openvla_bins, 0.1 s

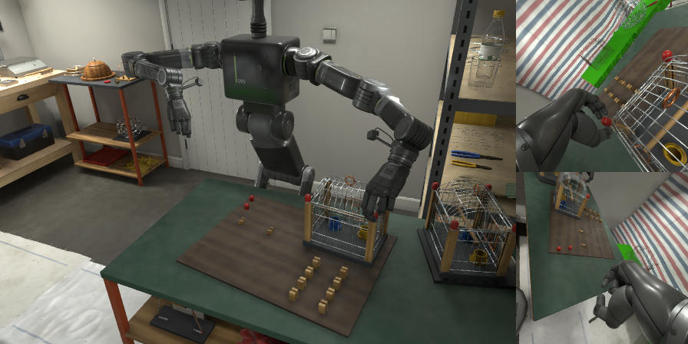R -258 -128 1400, 5 88 47, 35 42 -84, 4, tips 17 33 106, 18 61 108, 6 43 74, -10 40 66, -22 39 59. L 302 107 994, 2 89 45, 74 -31 59, 22, tips 15 -28 124, 24 -65 125, 7 -65 125, -10 -41 62, -21 -39 57. Base. Camera 757, -4 -88 -47

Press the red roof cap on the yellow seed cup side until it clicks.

128 128 128 128 128 128 10 128 128 128 128 128 128 128 128 128 128 128 128 128 128 128 128 124 127 130 128 127 59 128 128 128 128 128 128 128 128 128 128 128 128 128 128 128 128 128 128
